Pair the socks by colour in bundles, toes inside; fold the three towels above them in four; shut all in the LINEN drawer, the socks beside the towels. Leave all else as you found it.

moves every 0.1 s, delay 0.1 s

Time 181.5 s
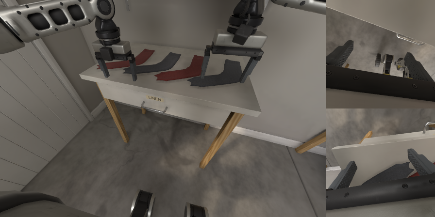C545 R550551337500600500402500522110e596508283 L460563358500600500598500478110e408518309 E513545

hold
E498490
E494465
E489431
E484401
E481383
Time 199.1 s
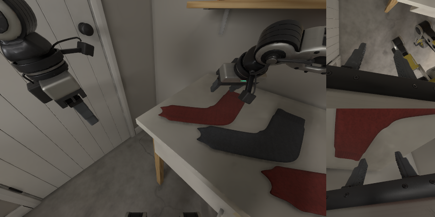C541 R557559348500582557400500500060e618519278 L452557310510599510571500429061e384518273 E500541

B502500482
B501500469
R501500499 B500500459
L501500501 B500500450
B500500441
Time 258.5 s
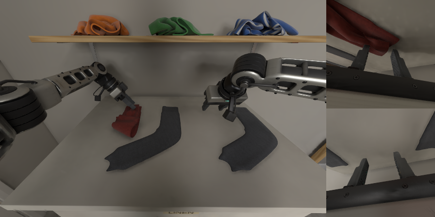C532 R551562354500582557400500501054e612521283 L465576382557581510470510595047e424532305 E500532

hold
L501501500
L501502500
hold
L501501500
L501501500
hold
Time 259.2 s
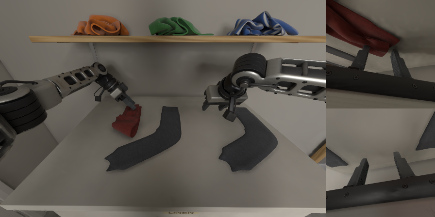C532 R552562354500582557400500501054e612521283 L466577382557581510470510595047e424533305 E500532

L501501501
L501502501
hold
hold
L500501500
hold
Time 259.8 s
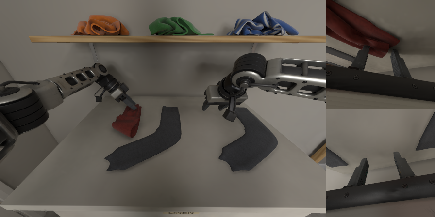C532 R552562354500582557400500501054e612521283 L466578382557581510470510595047e425533305 E500532

hold
hold
L501501499500500500495
hold
L501501498501499500495
L500502498
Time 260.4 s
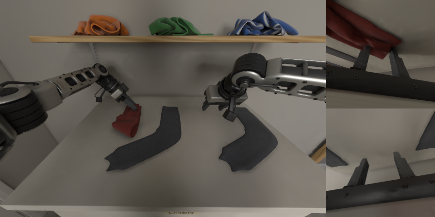C532 R551562354500582557400500501054e612521284 L466578382557581510470510595042e424533305 E500532

L500501498501499500495
L501502498
L501502498501499501495
L501502497
L500502497501499501495
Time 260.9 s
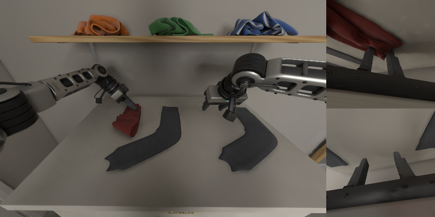C532 R551562354500582557400500501054e612521284 L467578381557581513468508594027e419533303 E500532

L500502497
L500502498501500501495
L501502498501500501500
L500503498501499500495
L500503497501499500500
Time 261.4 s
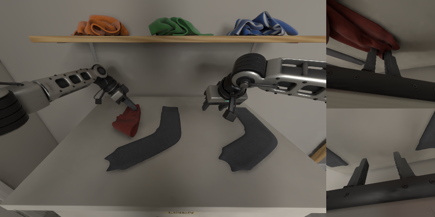C532 R551562354500582557400500501054e612521284 L467578379556582515467505594017e416532302 E500532

L500503498500499501496
hold
L500503500500500500497
hold
hold
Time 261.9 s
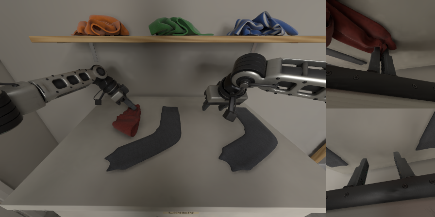C532 R551562354500582557400500501054e612521284 L467578378556581517466504594006e414532301 E500532

hold
L499503500499500501497
hold
hold
L499503500500500501505
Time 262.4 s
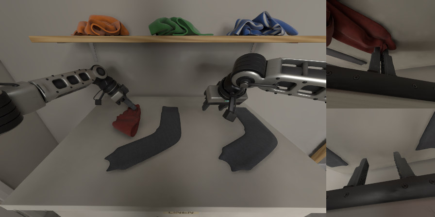C532 R551562354500582557400500501054e612521284 L467578378556582516466505594005e414532301 E500532

hold
hold
hold
L499496497
L498490494
L499485493501500500500
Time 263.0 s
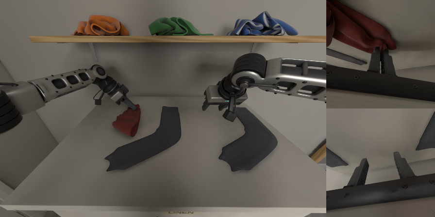C532 R551562354500582557400500501054e612521283 L467577378555582516466504594005e413532300 E500532

L500484493
L499485491502499500500
L499488488503498500500
L499489487504498499500
L499489488504498498500
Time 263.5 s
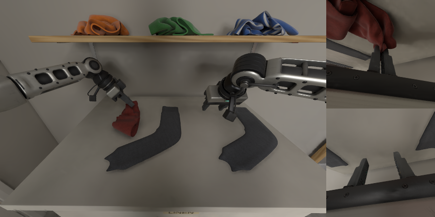C532 R551562354500582557400500501054e612521283 L466570373554581520464501593005e407528296 E500532

L499489488503498499500
L499489488503498499500
L500492487503497500500e486492486
L500495486504497501500
L499496485504497501500
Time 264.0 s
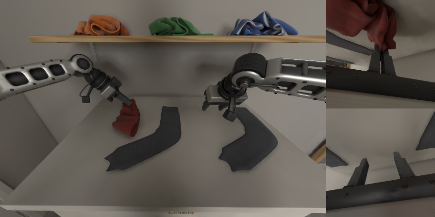C532 R552562354500582557400500501054e612521283 L466564366555579528460495591005e398525289 E500532

L499496485503497501500
L499496485503497502500
L500496486504497502500
L500498491
hold
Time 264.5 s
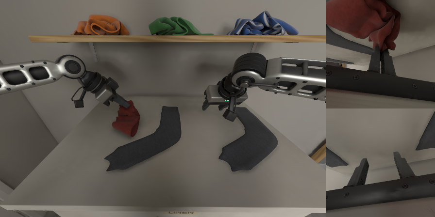C532 R552562354500582557400500501054e612521283 L466562358550578537455487588005e392522282 E500532

L500501500
hold
hold
L500501494501501501500
L500502489502502502500
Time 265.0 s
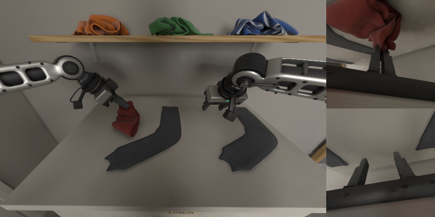C532 R551562354500582557400500501054e612520283 L466562357550578538455486588005e391522281 E500532

L499502487502502503500
L499503487501502503500
L500503487501503503500
L499503487502503503500
L499506486503503504500e495497492
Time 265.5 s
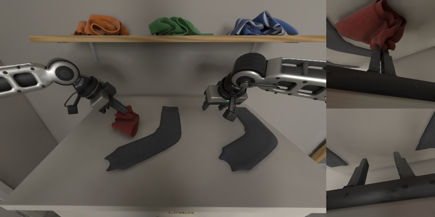C532 R551562354500582557400500501054e612520283 L465563350548579538460481590005e388522278 E500532

L500509486504503504500
L500510486505503504500
L499510487504503505500
L499510490503502504500
L500510493502501503500
